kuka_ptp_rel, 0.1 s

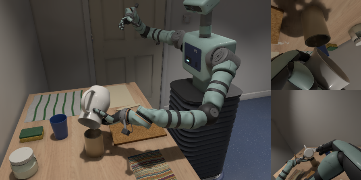R joints 64 76 -19 113 134 -56 80, 436 -123 429, -24 91 -32, 97 26 0, 81, tips 13 -10 103, 18 89 104, 3 90 105. L joints 43 44 -6 67 113 -49 167, 708 336 180, 89 -27 37, -15 60 79, 81, tips 14 9 104, 18 -86 105, 3 -88 105. Torso joints 264. Camera 731 1022 624, -24 -86 -45, -96 27 0

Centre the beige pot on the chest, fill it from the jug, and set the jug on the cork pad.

L: PTP_REL {A1 -0.62, A2 -0.22, A3 -0.25, A4 1.38, A5 -2.45, A6 1.35, A7 -2.59}
L: GRIP(69.1)
